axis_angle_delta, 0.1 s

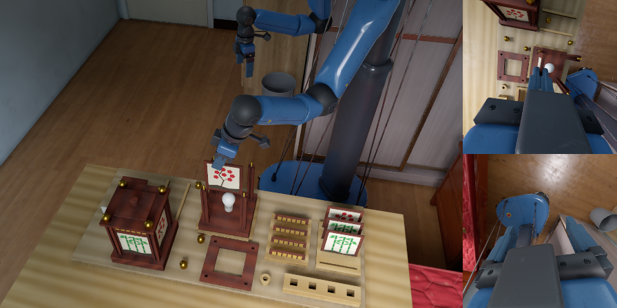R 311 -225 983, 0 0 -100, 0 -100 0, 94. L 611 349 1099, 28 -18 -94, -53 -85 0, 4. Base. Camera 829 1082 1940, -23 -65 -72, -94 33 0

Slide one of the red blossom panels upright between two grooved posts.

right position: 0.0 0.0 0.0
left position: 0.0 0.0 -1.2; rotation: 0.42 -0.91 0.00 0.1; gripper: 0.0
base: 0.0 0.0 0.0
